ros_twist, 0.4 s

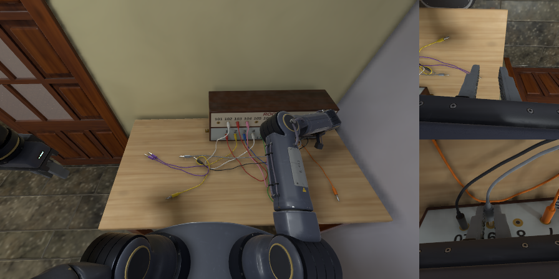R 605 -477 71, 34 2 -94, -3 100 1, 13. L 241 390 384, 10 -1 -99, 4 100 -1, 29. Base. Head 0 52. Camera 47 1 773, 61 0 -79, 0 -100 0

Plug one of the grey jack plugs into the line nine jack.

right_twist: {linear: {x: 0.036, y: 0.002, z: 0.003}, angular: {x: 0.00, y: 0.00, z: 0.00}}
right_gripper: {position: 0.006}
left_twist: {linear: {x: -0.004, y: 0.001, z: 0.001}, angular: {x: 0.00, y: 0.00, z: 0.00}}
left_gripper: {position: 0.029}
cmd_vel: {linear: {x: -0.001, y: 0.000}, angular: {z: -0.002}}
head: {pan: 0.00, tilt: 0.00}
